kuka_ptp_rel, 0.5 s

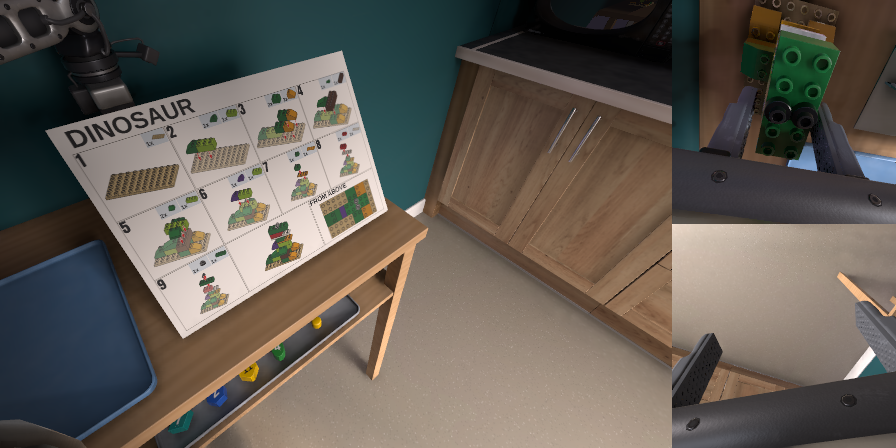R joints 12 125 5 134 -53 79 -142, 267 -303 232, 0 0 -100, 0 100 0, 110. L joints 99 61 -100 60 -85 91 -37, 499 498 132, 0 0 -100, -59 -81 0, 44. Torso joints 408. Base. Head 15 46. Camera 118 21 432, 67 18 -72, 26 -97 0

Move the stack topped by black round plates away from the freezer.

R: PTP_REL {A1 -0.20, A2 0.03, A3 0.08, A4 -0.09, A5 -0.01, A6 -0.05, A7 -0.03}
L: PTP_REL {A1 7.22, A2 -4.00, A3 1.85, A4 -2.30, A5 -1.81, A6 10.34, A7 -7.01}
L: GRIP(71.3)
